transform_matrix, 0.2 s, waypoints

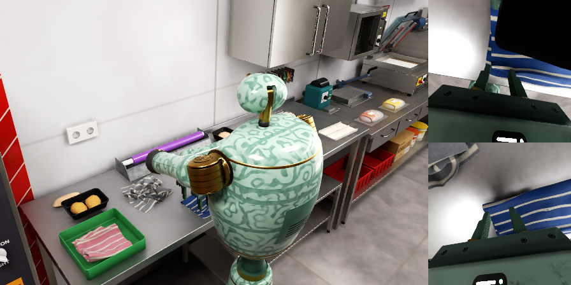R 454 -28 44, -3 0 -100, 1 -100 0, 41. L 346 -32 46, 2 -1 -100, 1 -100 1, 38. Base. Camera -650 832 1105, 64 -59 -48, -67 -75 3
right matrix: 1.000 0.012 -0.028 0.454 0.012 -1.000 0.000 -0.028 -0.028 0.000 -1.000 0.044; gripper: 0.041
left matrix: 1.000 0.010 0.021 0.346 0.011 -1.000 -0.014 -0.032 0.020 0.014 -1.000 0.046; gripper: 0.038
base: 0.000 0.000 0.000

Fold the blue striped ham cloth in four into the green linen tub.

right matrix: 1.000 0.012 -0.021 0.455 0.012 -1.000 -0.005 -0.028 -0.021 0.004 -1.000 0.034
left matrix: 1.000 0.010 0.019 0.346 0.011 -0.999 -0.033 -0.031 0.019 0.034 -0.999 0.036
